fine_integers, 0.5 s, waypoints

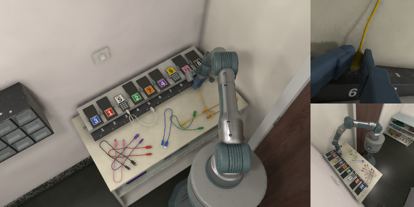R 580 -278 839, 3 30 -95, 1 95 30, 14. Base. Camera -120 429 2403, 42 -24 -88, -55 -84 -3
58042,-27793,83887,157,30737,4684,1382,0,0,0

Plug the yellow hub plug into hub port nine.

58961,-27828,83899,265,30578,5645,457,-10,-6,-3
